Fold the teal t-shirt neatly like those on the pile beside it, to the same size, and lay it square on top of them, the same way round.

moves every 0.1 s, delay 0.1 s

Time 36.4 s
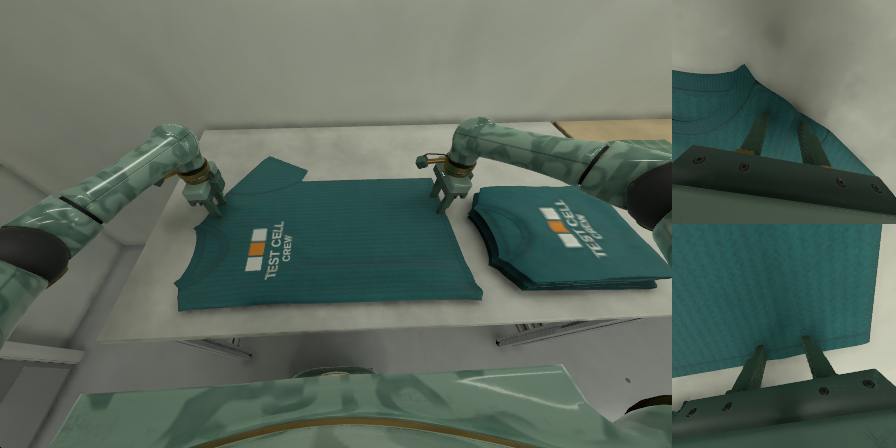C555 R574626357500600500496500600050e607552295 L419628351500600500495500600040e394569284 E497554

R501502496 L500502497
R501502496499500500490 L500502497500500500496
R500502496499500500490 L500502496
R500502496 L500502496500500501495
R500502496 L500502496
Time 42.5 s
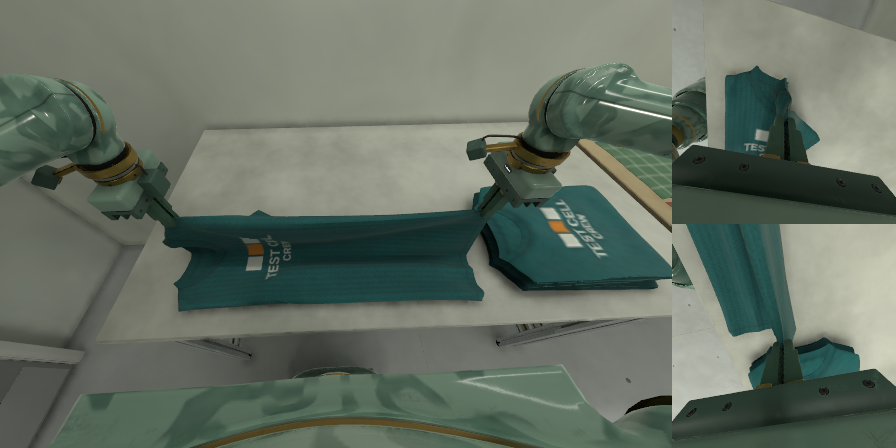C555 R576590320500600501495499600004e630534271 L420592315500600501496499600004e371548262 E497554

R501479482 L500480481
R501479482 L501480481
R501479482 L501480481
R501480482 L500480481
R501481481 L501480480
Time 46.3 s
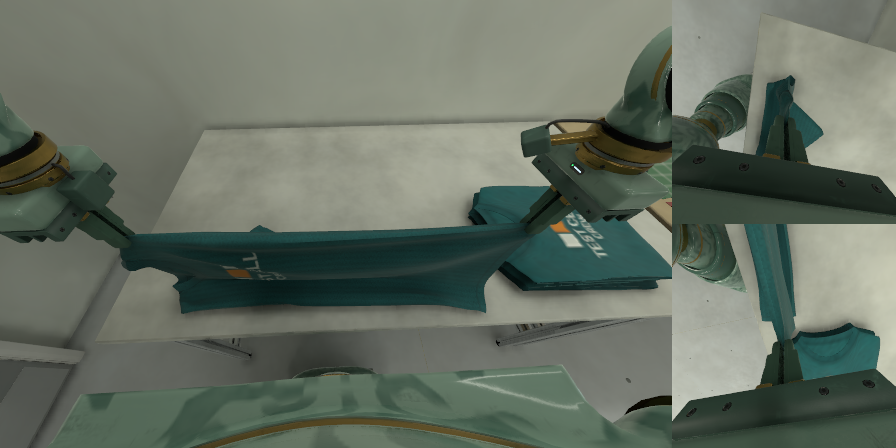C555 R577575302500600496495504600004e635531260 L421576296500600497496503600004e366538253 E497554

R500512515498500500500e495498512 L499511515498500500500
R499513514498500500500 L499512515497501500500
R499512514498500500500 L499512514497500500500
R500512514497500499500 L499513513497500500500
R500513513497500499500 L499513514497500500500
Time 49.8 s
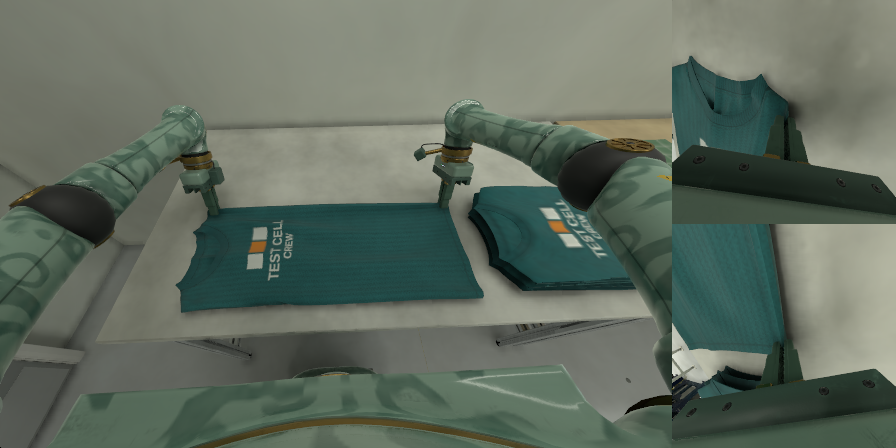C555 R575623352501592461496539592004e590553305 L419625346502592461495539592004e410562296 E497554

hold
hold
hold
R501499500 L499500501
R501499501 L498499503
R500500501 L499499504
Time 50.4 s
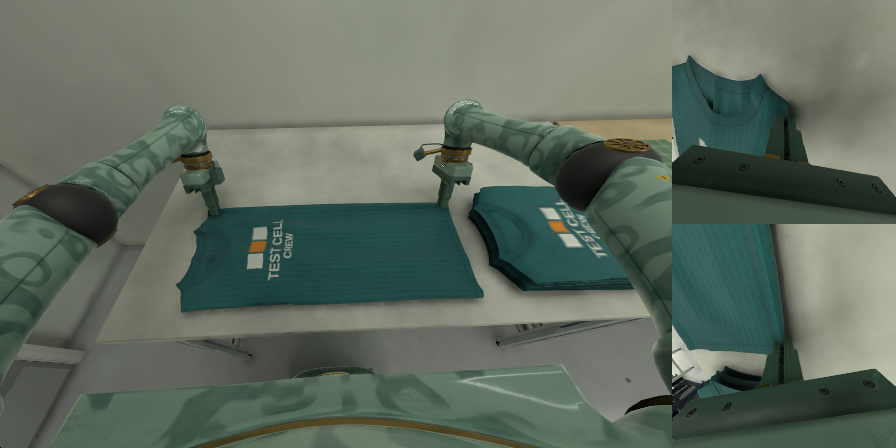C555 R575623352502592462496538592004e590553305 L419625347502592461495539592004e411562296 E497554

L500500504
R500499500 L500499503
R500499500 L499499502
hold
hold
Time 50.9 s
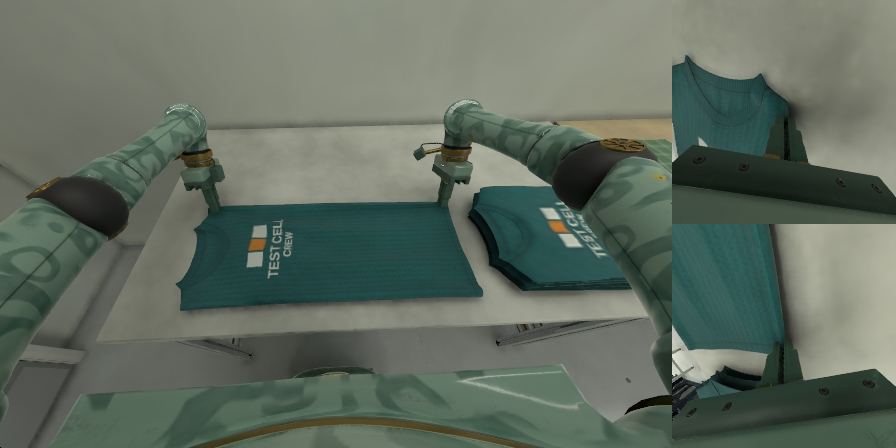C555 R575623353501592462496538592004e589553305 L418625349502592461495539592004e415561298 E497554

hold
hold
R500499499499500500528 L500499499500500500528
hold
R500500500
hold
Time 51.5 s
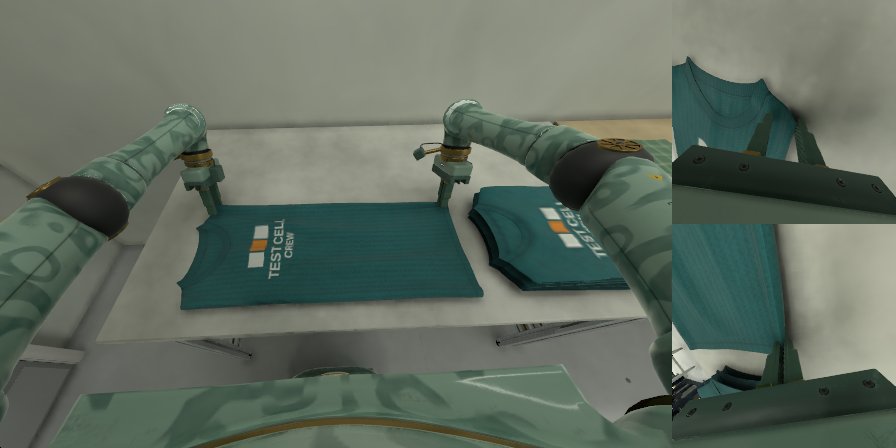C555 R575623353502592461496539592004e588553306 L418625349502592461495539592032e415561298 E497554

hold
hold
L500499500
R500496501501500500500 L500497501500500500503
R500493502502500500506 L500493502501500500506
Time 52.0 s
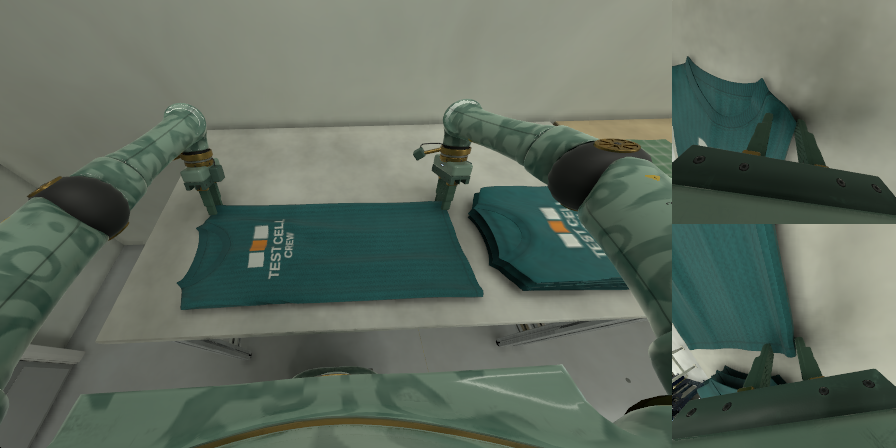C555 R575623353502592461496539592032e588553306 L418624349502592461495539592033e415561298 E497554

R500490503503500500500 L500490503503500500500
R500487502504500500506 L500487503504500500506
R500483500505500500500 L500483501505500501500
R500480498507500500506 L500480498507500501506
R500477494510500501500e532480486 L500477493510500500500
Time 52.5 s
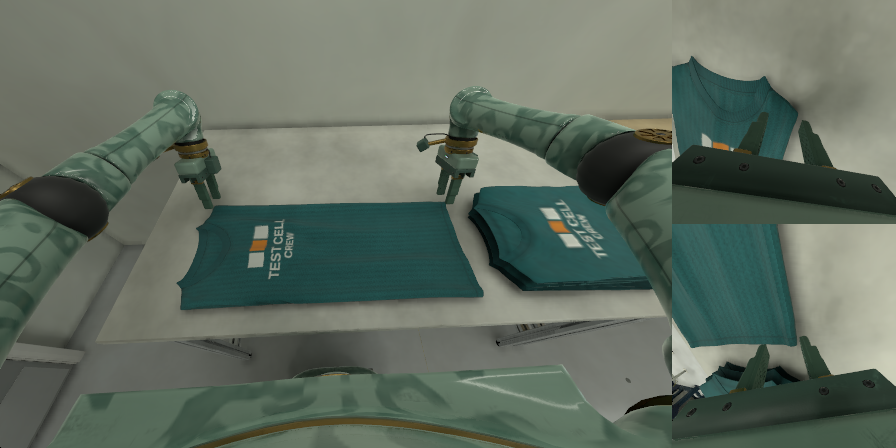C555 R575616354502595468496532595050e594549304 L418617350501595468495532595049e409559297 E497554

R500476490511500501500 L500476490511500500500
R500484492507500501500 L500484492507500500500
R500494497 L500494497
hold
hold
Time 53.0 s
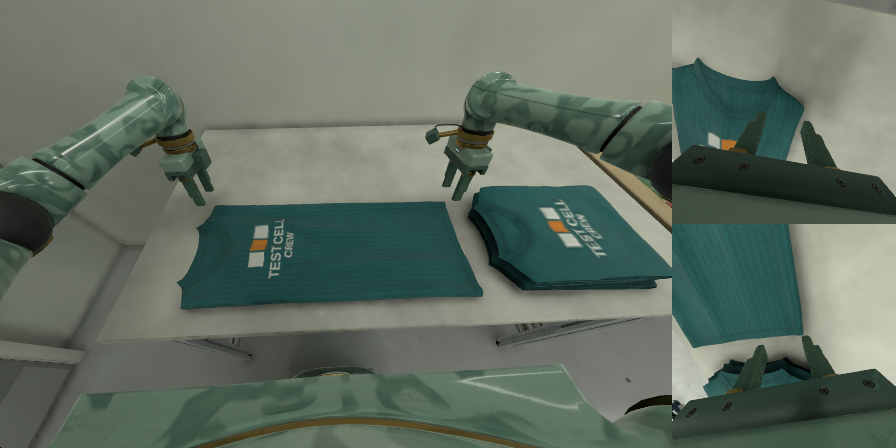C555 R575608352501598481496519598050e606542298 L418610347501598480495520598050e395558289 E497554

hold
hold
L500499499
hold
hold
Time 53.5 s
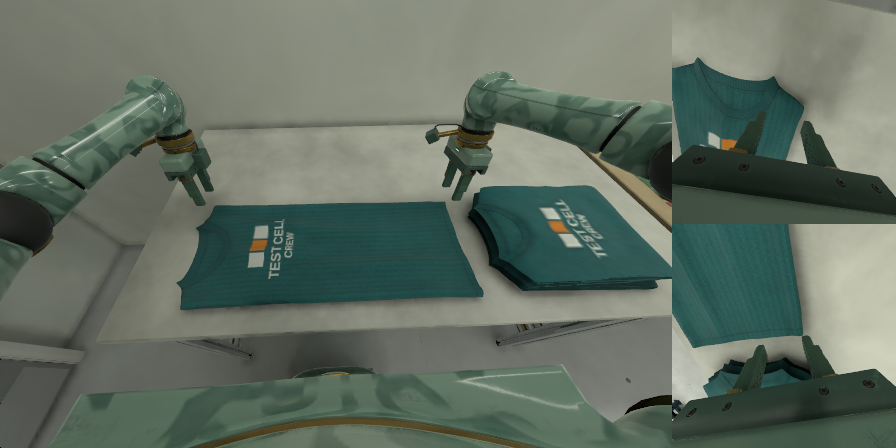C555 R575608352501598480496520598050e606542298 L418610347501598480495520598050e396558289 E497554

hold
R497500496500502500500 L503500499500502500500
R493500492501505500500 L507500499501505500500
R489499488501507499500 L511499499501508499500
R485499485501510499503 L514499498501510499503
R480500482501513499500 L517500498501512499500
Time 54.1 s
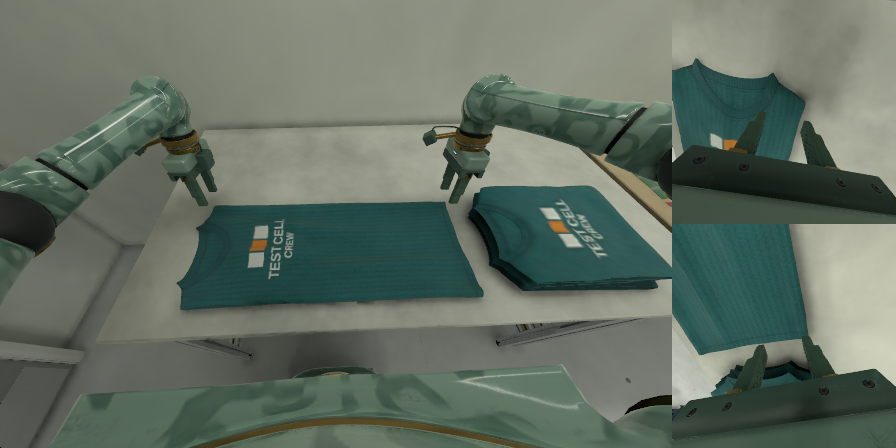C555 R572608349500598481502519598050e607541297 L421610347500598481502519598050e396558289 E497554

R477500479501515499500 L521500499502515499500
R475500477502516499500 L525500499502517498500
R473500475502518499500 L526500498502518498500
R472500475501519498500 L527500498502518498500
R472500476501519498500 L528501498502519498500
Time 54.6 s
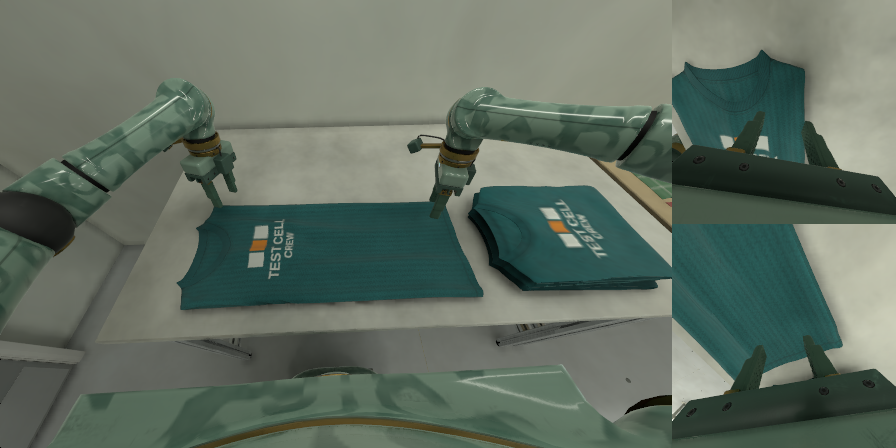C555 R559608337498599485531515594053e610539294 L433610346498599484531516594053e400561291 E497554

R471500477502519499500 L529501499502519498500
R472501477502519499503 L528500499502518499503
R473501478502519499500 L529501498502519498500e516509505
R473501479502518499500 L529502498502519498500e517511504
R473501480501518498500 L528501499502518499500
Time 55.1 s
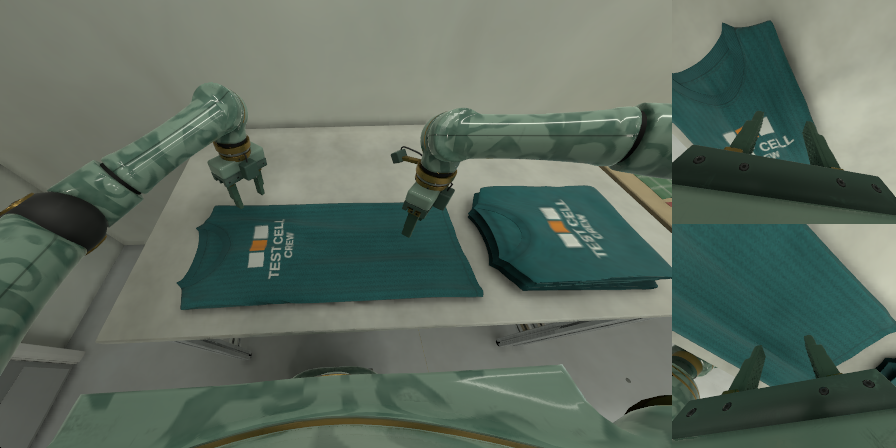C555 R543609325497599490564510576056e608536297 L449610346497599489564511576056e408565294 E497554

R473501481501519498500 L529501498502518498500
R473501482502519499500 L529502498502519498500
R473501482502519499503 L530502499502519498500
R473502483502519499500 L531502499502519498503
R474502484502518499500 L530502498502518498500
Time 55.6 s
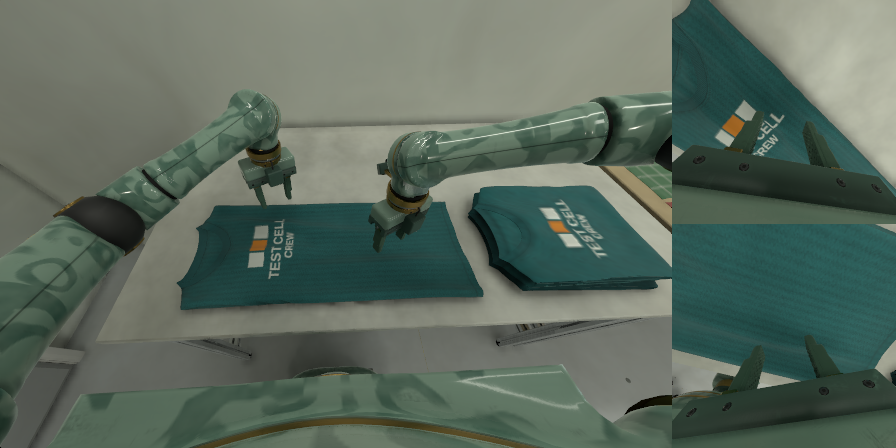C555 R528610314497600494587505549059e598533303 L465612345497600494587506549056e418569297 E497554

R473502484502519498500 L531503498502519498500
R474502484502519498500 L530503498503519498500
R474503485502519499500 L530502498503518498500e523510499
R474504486502517499500 L531503498502517499500
R476506487501511499500 L529507498501511499500
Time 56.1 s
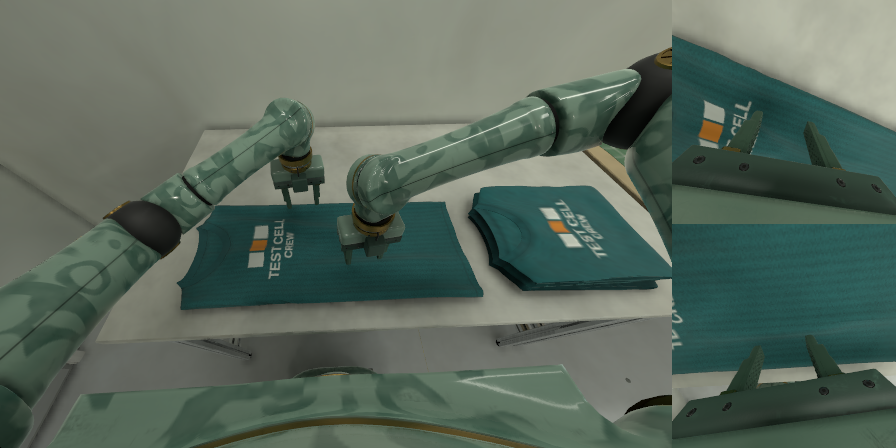C555 R513612306499600499599501515059e582530309 L482613344499600499599501515059e430573297 E497554

R479509489 L525510499501504499500
R482511491 L521511499
R485511493 L518511498
R489509495 L514509499
R492506497 L510506499
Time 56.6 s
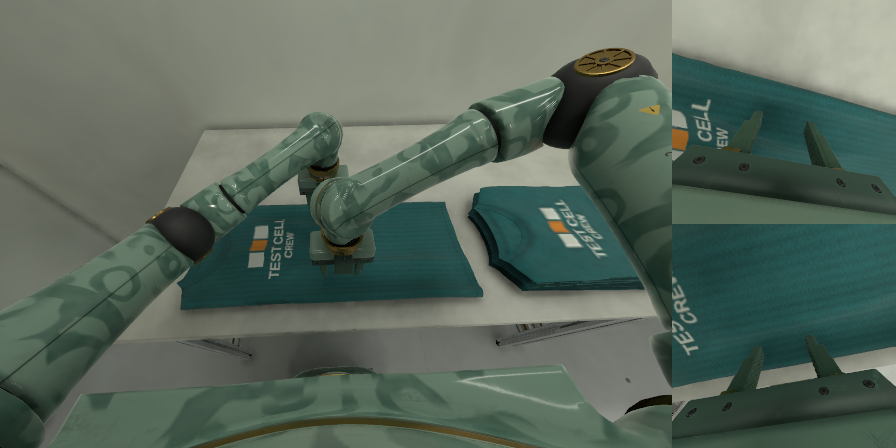C555 R502617300500600500600500505059e567532311 L496619343500600500600500505059e442575297 E497554

R496504498 L505503499
L501501499
hold
R500499499
hold
hold
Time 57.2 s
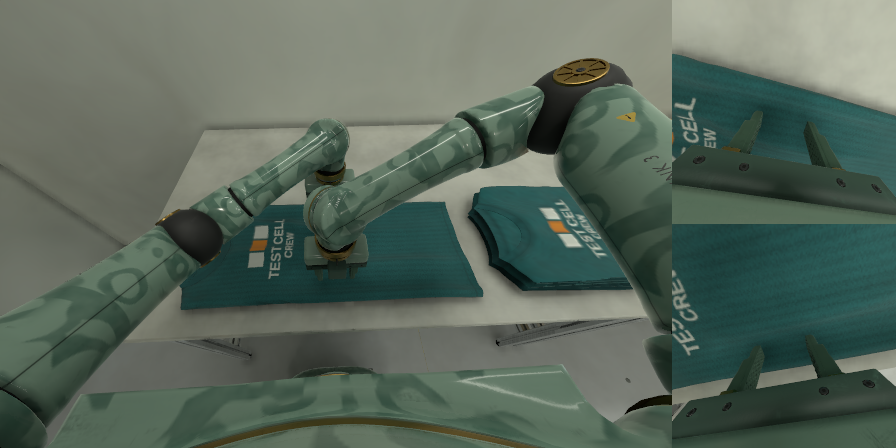C555 R500619299500600500600500505059e565534312 L498621343500600500600500505059e444576296 E497554

L500500500
L500500501
hold
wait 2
R500502499 L501502499
R500505499 L500505499
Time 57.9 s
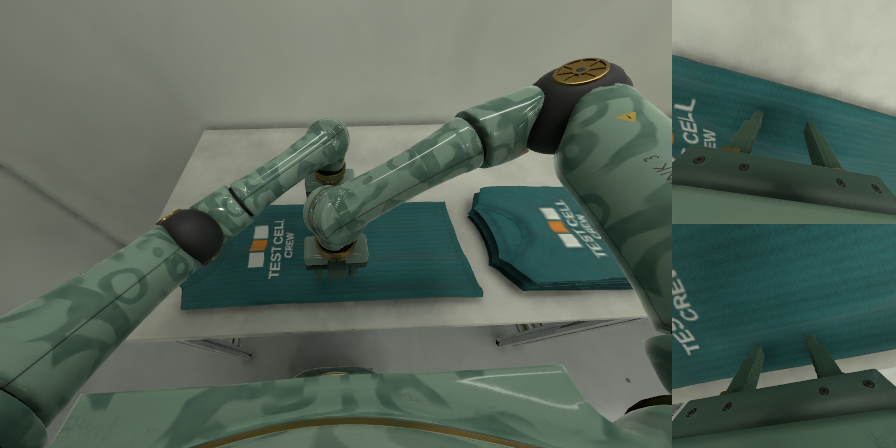C555 R500619299500600500600500505059e565534312 L498621344500600500600500505059e444576296 E497554

R500508499 L500508499
R500509499 L500509499
R500509499 L500508499
R501509498 L500508499
R501508498 L500508499
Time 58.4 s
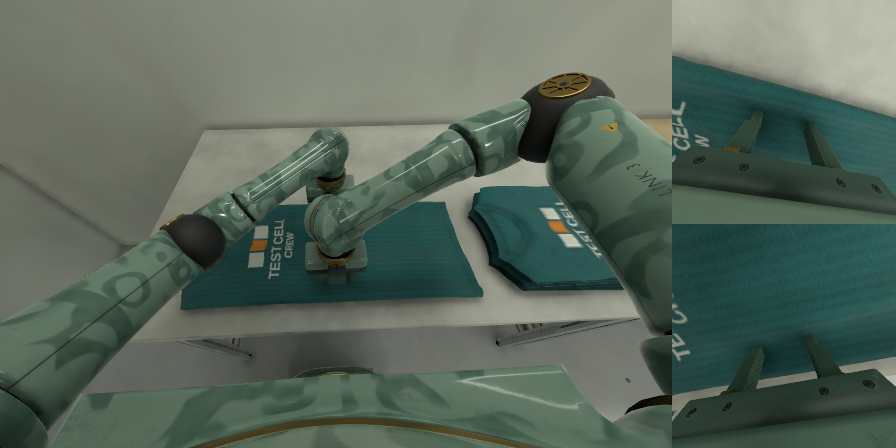C555 R500624299500600500600500505059e565537312 L498626343500600500600500505059e445578295 E497554

R500506499 L500506499
L500503499
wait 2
R500502499
R500502499500500500490 L500503499500500500490
R500502499500500500490 L500503499500500500490
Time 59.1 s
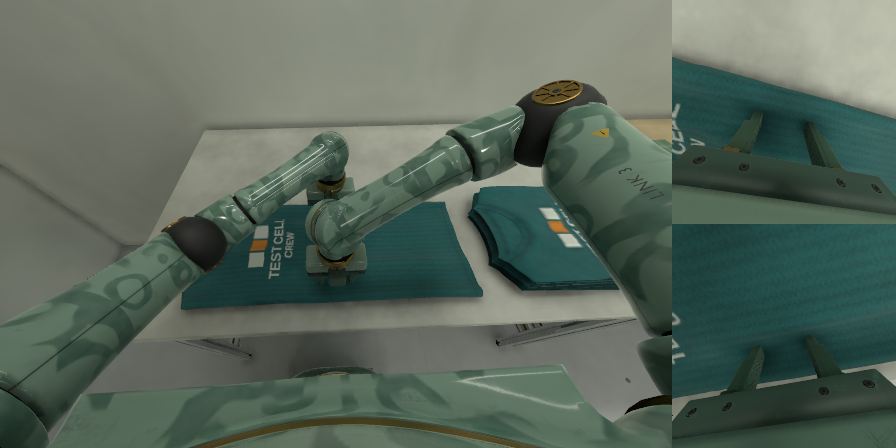C555 R500626299500600500600500505059e564539312 L499627343500600500600500505059e445579295 E497554

hold
hold
R500502500500500500490 L499503499499500500490
R500502500500500500490 L499503499499500500490
R501502500500500500490 L500503499500500500490
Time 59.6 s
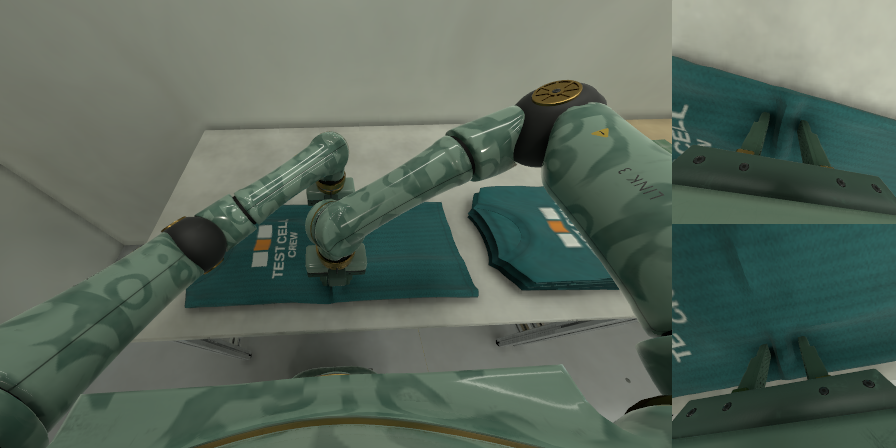C555 R500626299500600500600500505040e564539312 L499627343500600500600500505040e445579295 E497554

R501502500500500500490 L500503499500500500490
R500502500500500500503 L499503500500500500503
R500502500499501500491 L499503500499500500492
R501502500499501499490
R501502500500500499500 L500503499500500501490
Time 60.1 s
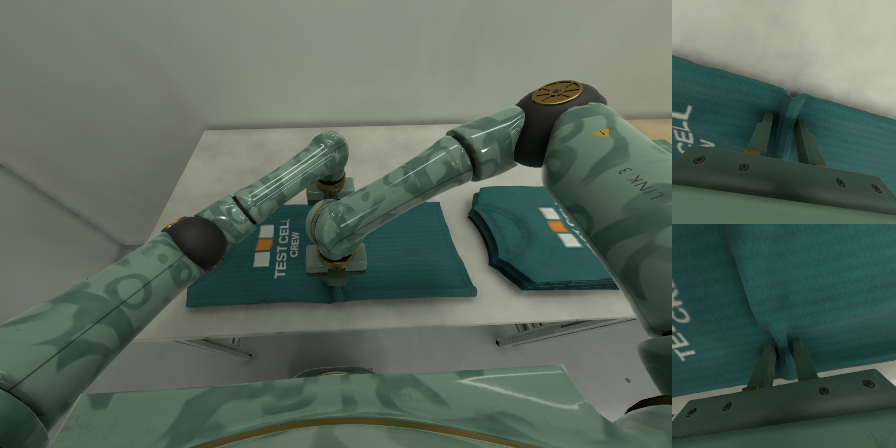C555 R500626299500600500600500504024e564539312 L499627343500600500600500505024e445579295 E497554

L500503499
L500503500500500500503
R500502500500500500490 L500503500500500500490
R500502500500500500490 L499503499500500500490
hold
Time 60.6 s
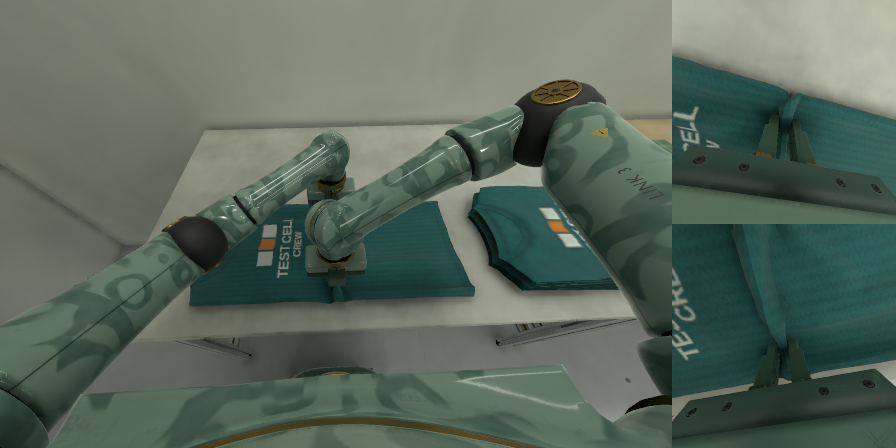C555 R500626299500600500600500505015e564539312 L499627343500600501600500505016e445579295 E497554

R501502500500500500503 L499503499499500500500
R501502500500500500493 L499503499499500500492
R501502500500500500492
L499503500
hold
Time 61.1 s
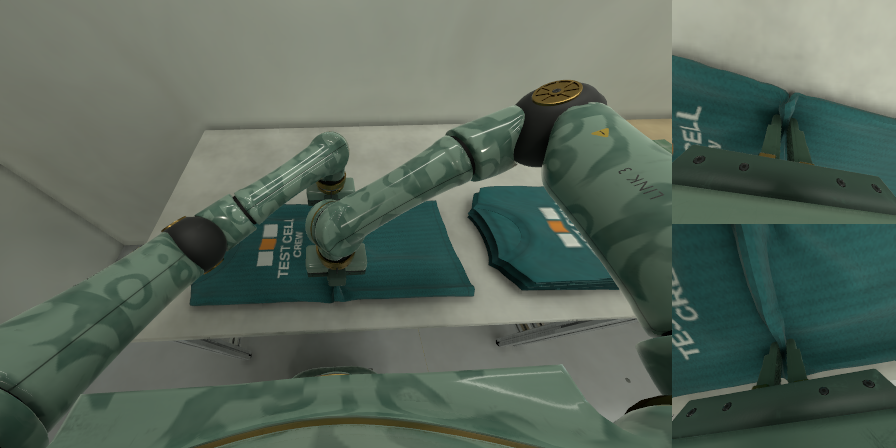C555 R500626299500600500600500505009e564539312 L499627343500600500600500505010e445579295 E497554

R500502499499500500495 L499503500500500500495
R500502499499500500495 L499503500500500500495
hold
R501502500
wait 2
R500499500 L499500500
R500495500 L499496500
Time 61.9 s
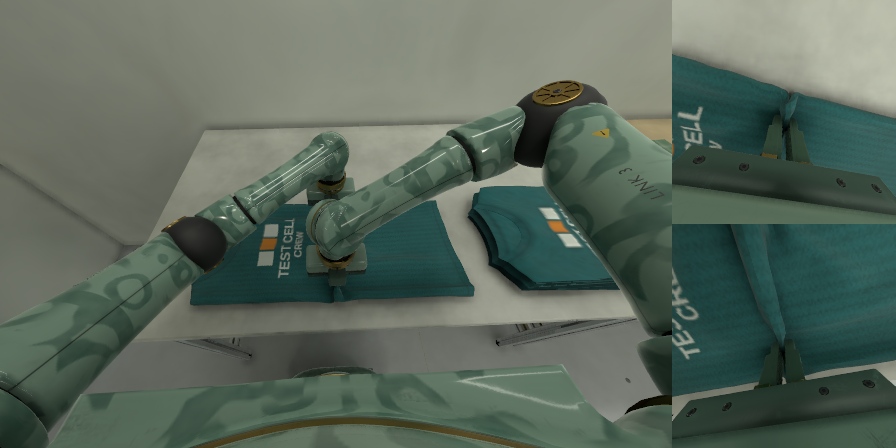C555 R500626299500600500600500505006e565539312 L499627343500600500600500505007e445579295 E497554

R500489499 L499490500500500501500
R500484499 L500484500
R500482500 L500482499
R500481500500500501500 L500481500500500501500
R500481499 L500481500
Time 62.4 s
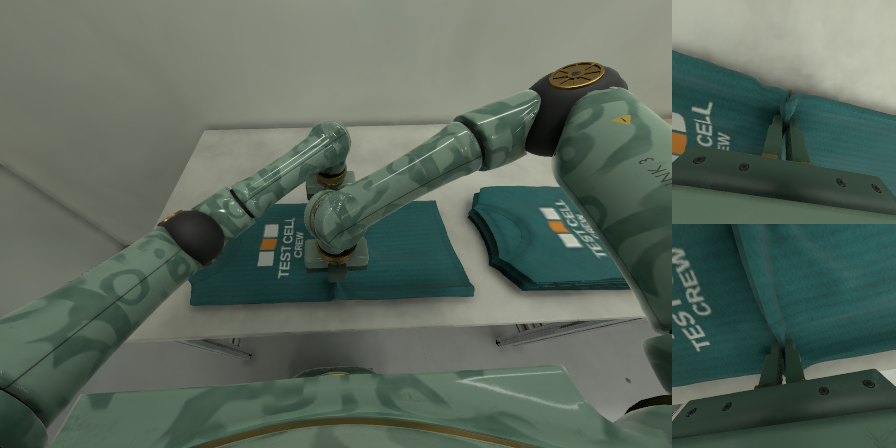C555 R500619298500600500600500505006e565534312 L498621343499600500600501505007e444576296 E497554

R500482499 L501481500
R500482499500500501500 L500482499
R500482500 L500481499500500501500
R500483500 L500482500
R500483499 L500483500
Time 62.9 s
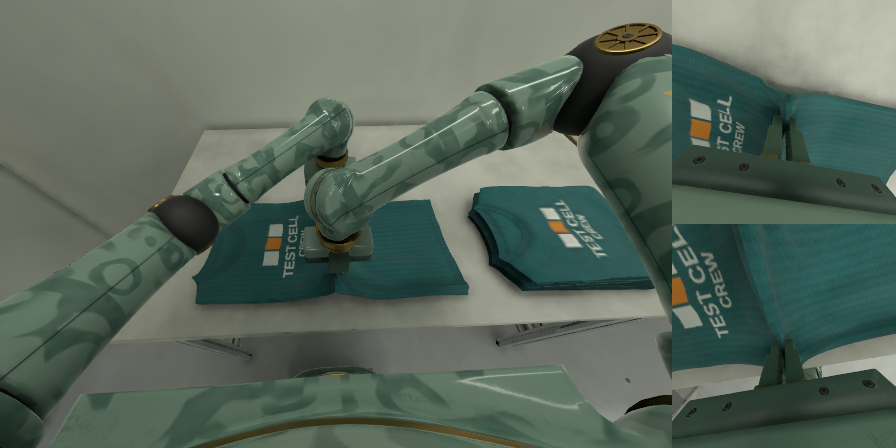C555 R500609298498600500600502505006e568527311 L498611343498600500600502505007e444570299 E497554

R500487499500501501500 L500487499
R500491500 L500491499
R500495500500500500500 L500495500500500501500
hold
hold
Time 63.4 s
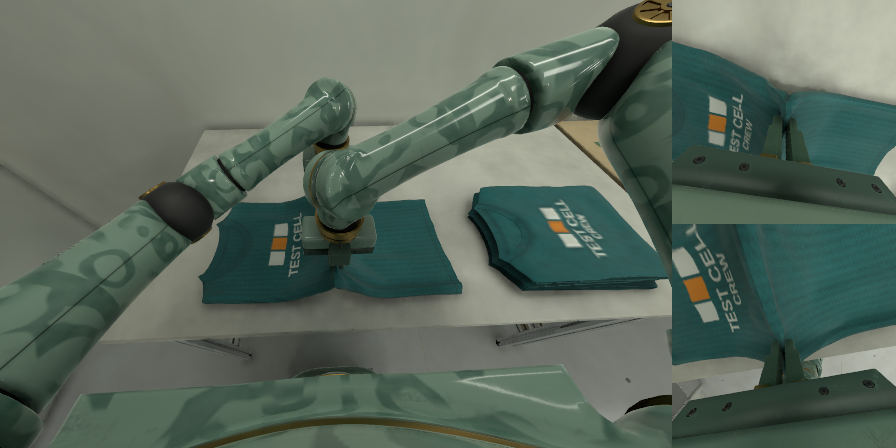C555 R500603298497600500600503505006e569522310 L498605343497600500600503505007e443566301 E497554

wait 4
R500499499 L500499499
R500495499e498491498 L500495499e500494500
R500489499e497481495 L500488499e499484500
R500483499e497475494 L500482499e499475499
R500479499e498472493 L500478499e499471498
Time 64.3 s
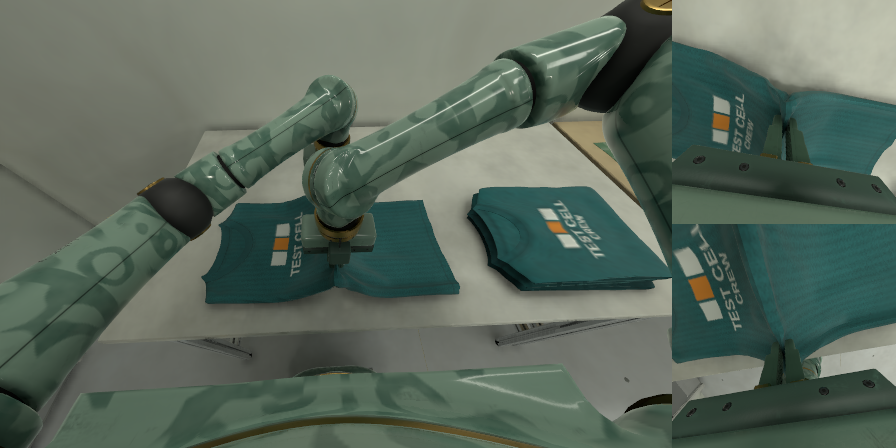C555 R500603299497600500600503505006e568520309 L498604344497600500600503505007e443564302 E497555

R500474499e499469492 L500473500e499468498
R500475499e499472493 L500475499e500471498
R500480500e499477494 L500480499e501477496
R500482500e499479495 L500482500e502478496
R500480500e499478495 L500480500e502477496
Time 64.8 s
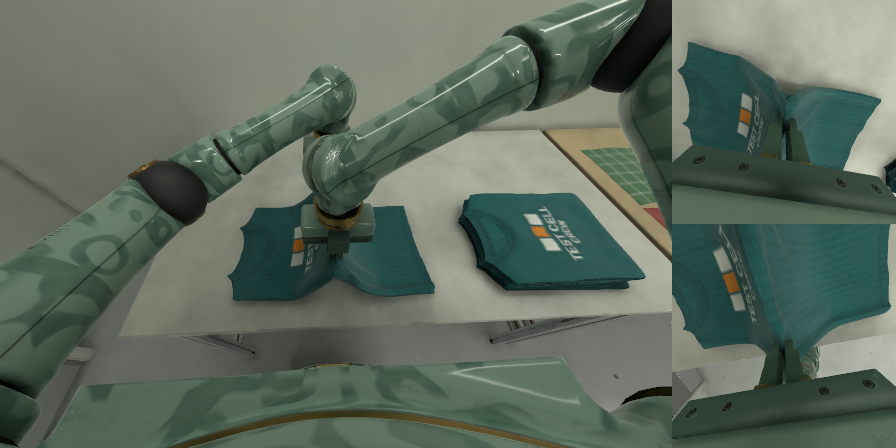C555 R500601302497600500600503505006e567515309 L498602347497600500600503505007e443559304 E497554

R500480499e500478495 L500479499e502477496
R500479499e499477495 L500479499e502477496
R500479499e499477495 L500479499e502477496
R500479500e499477496 L500479500e502477496
R500479500e499477496 L500479500e502477497
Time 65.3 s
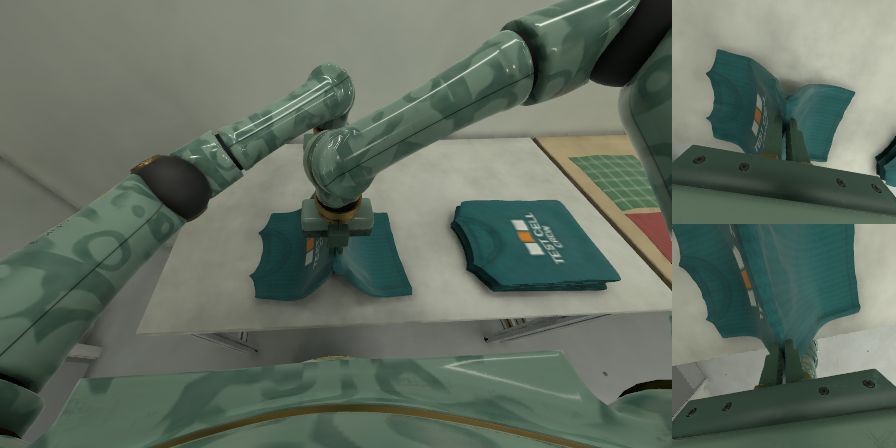C555 R500601306497600500600503505006e567514310 L498603351497600500600503505007e444558305 E497554

R500480499e499479496 L500480499e502479497
R500481499e499479497 L500481499e502479497
R500480500e499478496 L500480500e502478497
R500481500e499479497 L500481500e502480497
R500483500e499480497 L500483499e503482497
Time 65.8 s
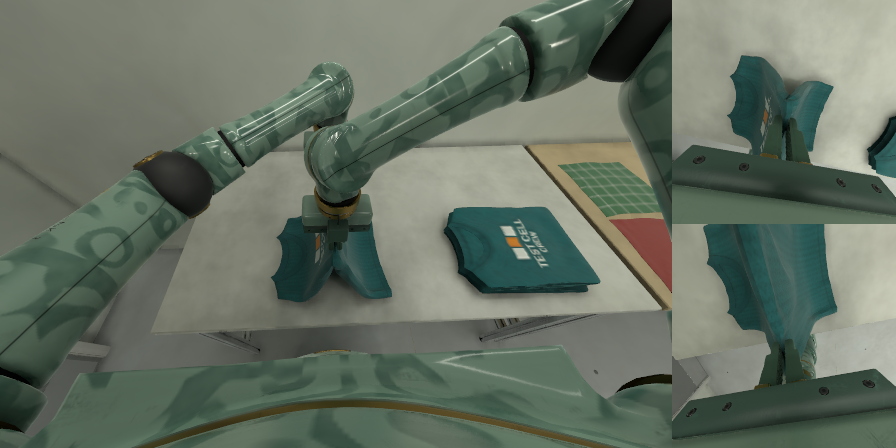C555 R500602308497600500600503505006e566513310 L498603353497600500600503505007e445557306 E497554

R500487499e498483498 L500488499e503484496
R500494499e498490499 L500494500
hold
hold
hold
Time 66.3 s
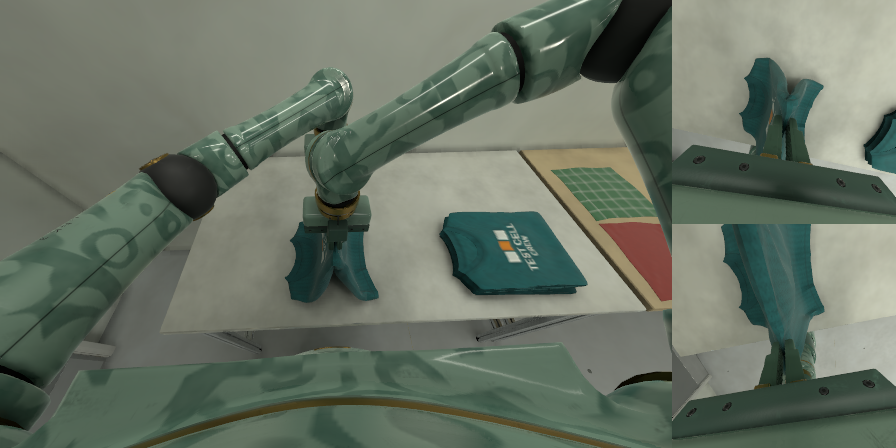C555 R500604309497600500600503505006e565514311 L498605354497600500600503505007e446558306 E497554

hold
hold
hold
hold
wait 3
R500495499 L500495499
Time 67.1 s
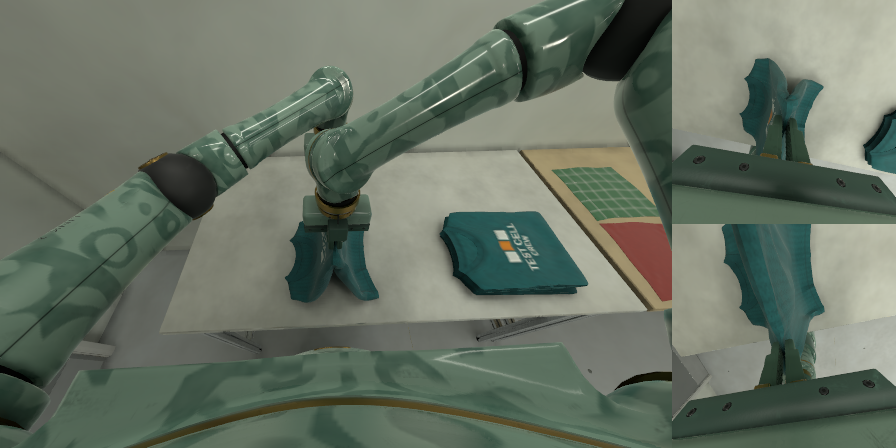C555 R499603309497600500600503505006e565513310 L498605355497600500600503505007e446558306 E497554

R500491500 L500491499
R500486500500500501500 L501486499
R500482499 L501482499500500501500
R500479499500500501500 L501479499499500502500
R500478499500500501500 L500477499
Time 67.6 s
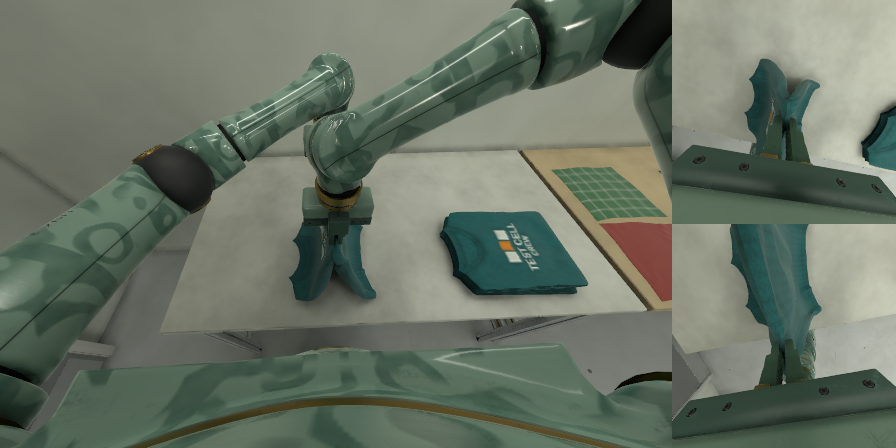C555 R500598309496600500600504505006e567510309 L498599354496600500600504505007e446555307 E497554

R500477500500500501500 L500476499500500501500
R499476499500500501500 L500476499500500501500
R500476499500500501500 L500476499
R500477500500500502500 L500476499500500502500
R500477500 L500476499
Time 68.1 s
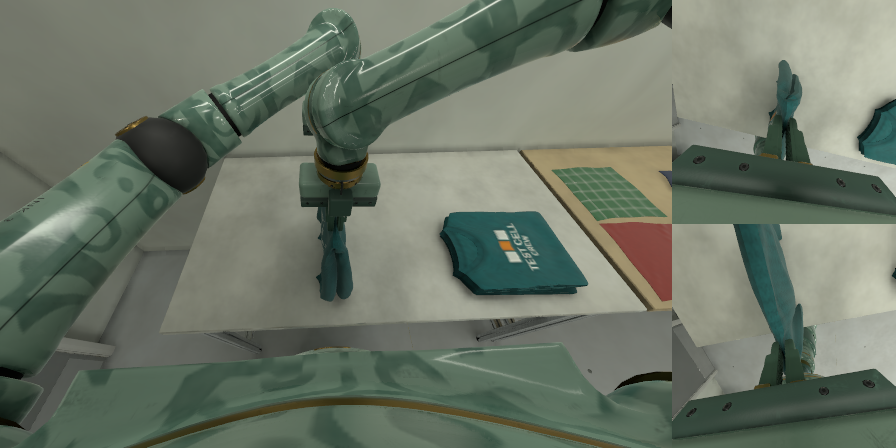C555 R500585309494600500600506505006e571503306 L498587354494600500600506505007e447546308 E497554

R500477500499501501500 L500476499500500501500
R499477499499501501500 L500476499500500501500
R500477499500500501500 L500477500499500501500
R500479500 L500479499
R500481500500500501500 L501481499500500501500
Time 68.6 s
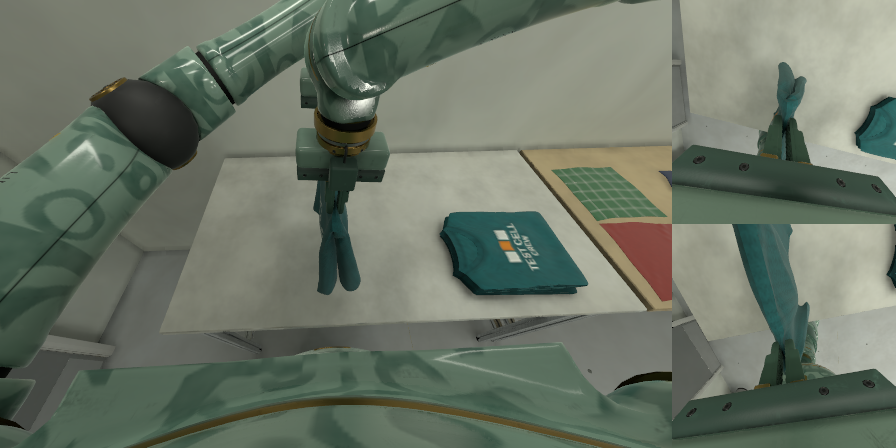C555 R500572309491600499600509504006e574497302 L498574354492600499600508504007e450536308 E497554

R500485499 L500485499
R500489500 L500489499500500501500
hold
L500498500
R500500499
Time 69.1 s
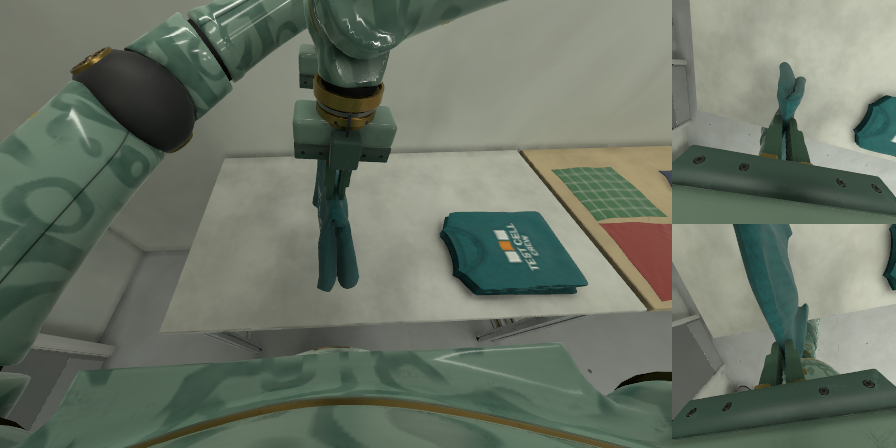C555 R500565310490600499599510504006e575494300 L498567354490600499599510504007e451530308 E497554

hold
R500499499
hold
hold
hold
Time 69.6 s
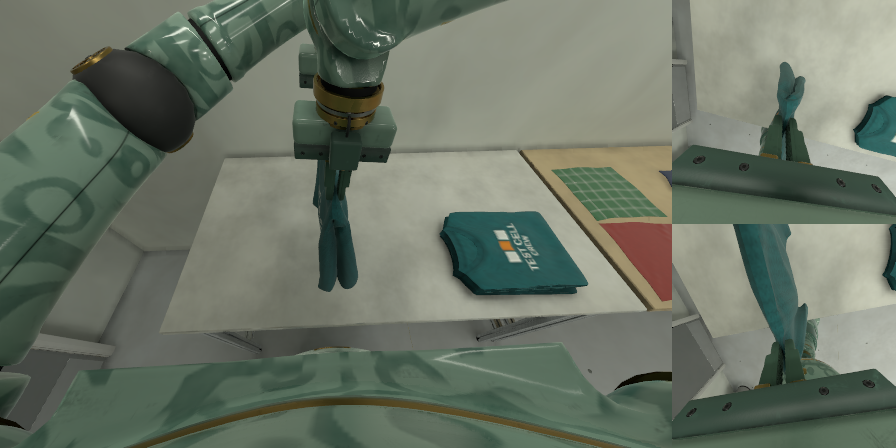C555 R500566309490600499599510505006e575494300 L498567354490600499599510504007e451530308 E497554

hold
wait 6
R500499499501500500500 L500499499499500500500
R500499498502500500500 L500499498497500499500
R500500498503500500500 L500499497496500499500
R500500497504500499500 L500499497495499499500
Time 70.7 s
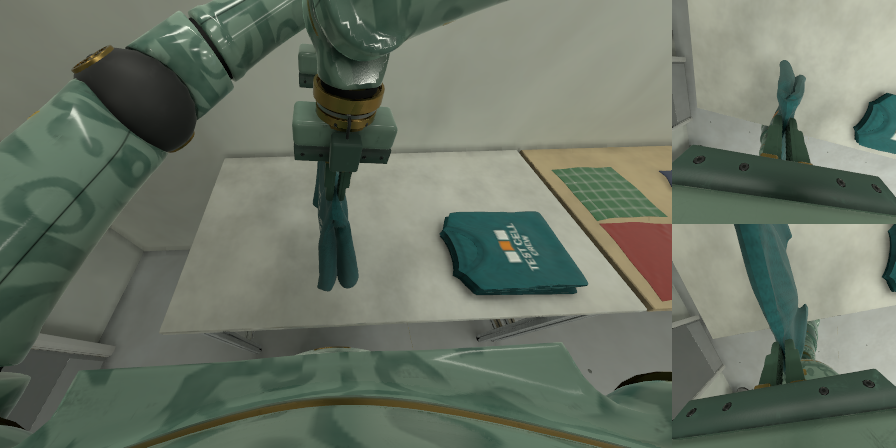C555 R500566309491600501599509505006e575494299 L498567354491600496600509504007e452530308 E497554

R500499497505500499500 L500500497494499498500
R500499497505500499500 L500500497493500498500
R500499497505500499500 L501499497493500498500
R500499497504501499500 L501499497494500499500
R500499497504500499500 L500499497494500499500
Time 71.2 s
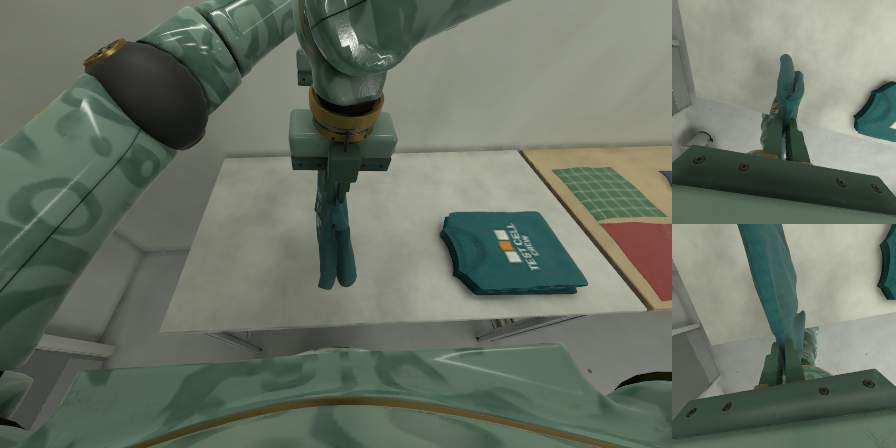C555 R500566308493599511600507505006e574490297 L498567353495599484600506504007e456529307 E497554

R500499497504500499500 L500499497494500498500
R500499498504500499500 L500499498495500499500
R500500498503500500500 L500500498497500500500
hold
hold
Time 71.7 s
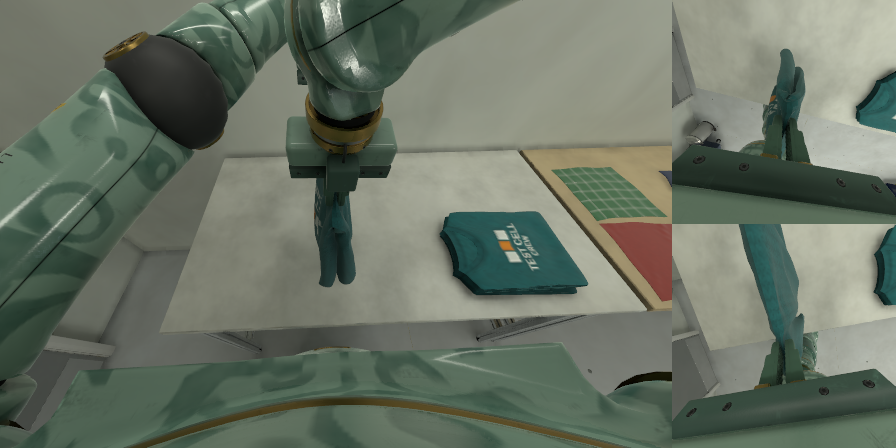C555 R500566307494598517600505506006e572488295 L498567352496597475600505503007e463527305 E497554

L499499500
hold
hold
hold
hold
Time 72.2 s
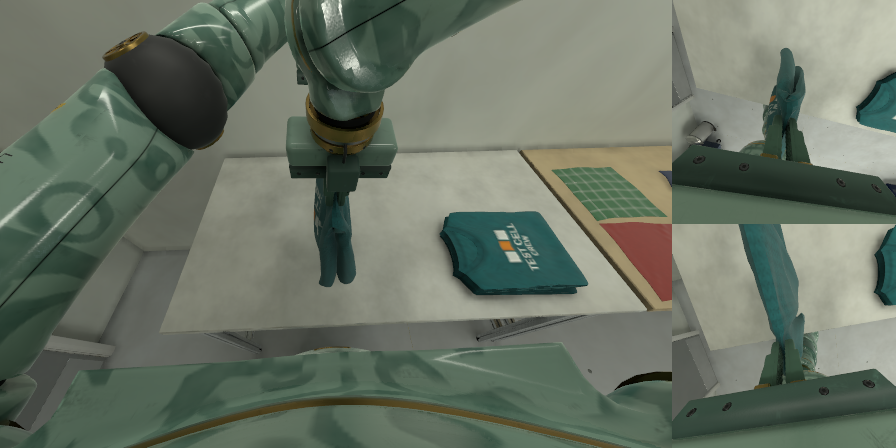C555 R500566307494598517600505506006e572488295 L498567352496597475600505503007e463527305 E497554

L500499499499500499500
hold
L500499499500500500500
hold
hold
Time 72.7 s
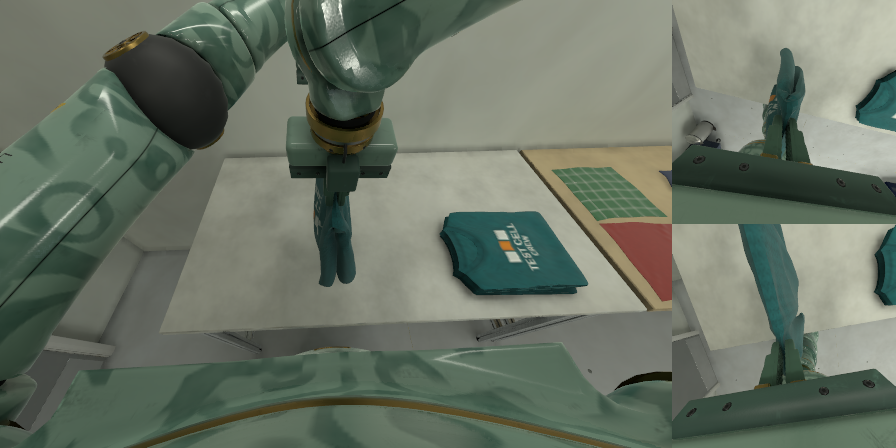C555 R500566307494598517600505506006e572488295 L498567352496597475600505503007e463527305 E497554

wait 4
R498499500500500501500 L498500500500500501500
R496499500499500502500 L496500501501500502500
R494499501498500503500 L494499501502501504500
R493500501498500504500 L492499501502501505500
R492500501498499505500 L492499501502501505500
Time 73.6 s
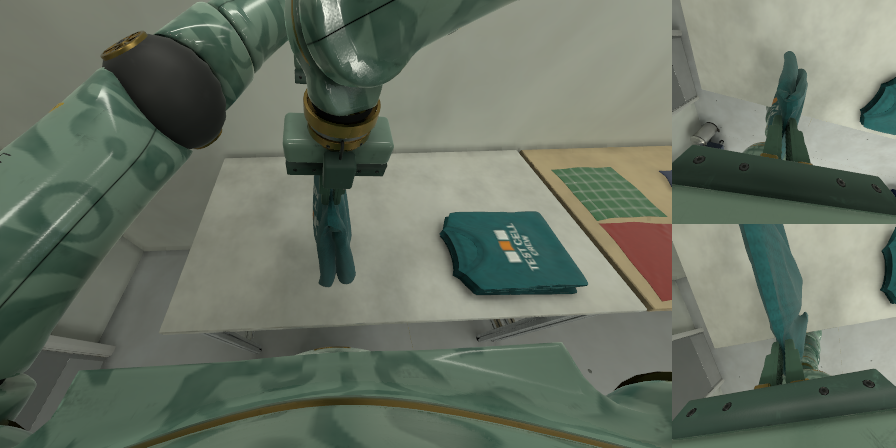C555 R498566307490598515599509506006e572489296 L496567352492597477600509503007e462527305 E497554

R492499501498499506500 L492499501502501505500
R491499501498499506500 L491499501502501506500
R491500502498499505500 L491500501503501506500
R492500501498500505500 L492499501503501505500e493495501
R492499501498500505500 L492499501502501505500e497495500
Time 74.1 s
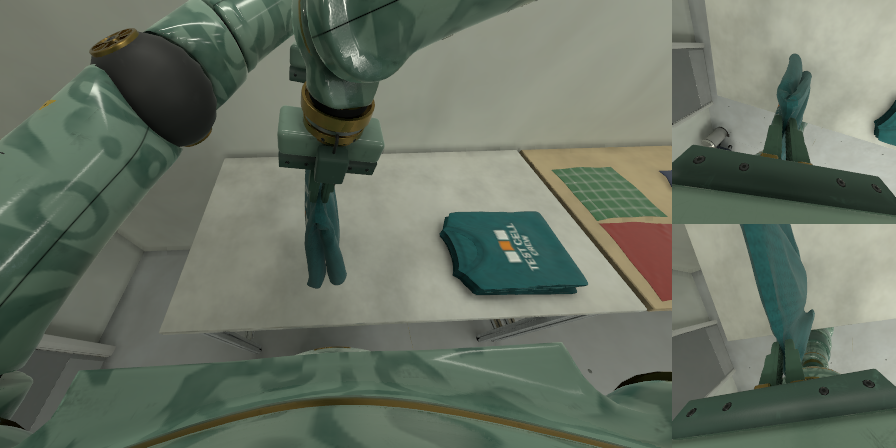C555 R493566309480597510598519507006e574493299 L492567353482597482598519501007e460527306 E497554

R494499501498499504500 L493499501501501504500e499496499
R496500500499500503500 L496500500501500503500e499497500
R497499500499500502500 L498499500
hold
R500500499
